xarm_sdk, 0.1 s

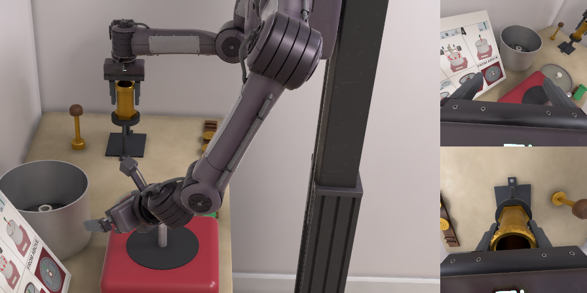R 461 -306 153, 0 -1 -100, 100 8 0, 55. L 370 374 281, 60 -58 -55, -65 -76 9, 110. Base. Camera 147 1492 1141, 2 -85 -53, -100 -5 5
right.set_servo_cartesian([460.6, -305.9, 153.4, -179.9, 0.4, 94.8])
right.set_gripper_position(428)
left.set_servo_cartesian([369.5, 374.4, 281.3, 170.3, -56.3, -32.4])
left.set_gripper_position(850)
base.move(0.0, 0.0, 0.0)

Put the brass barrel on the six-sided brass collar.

right.set_servo_cartesian([459.5, -305.9, 151.0, -179.9, 0.4, 83.2])
right.set_gripper_position(521)
left.set_servo_cartesian([369.7, 373.9, 281.5, 170.5, -56.3, -32.5])
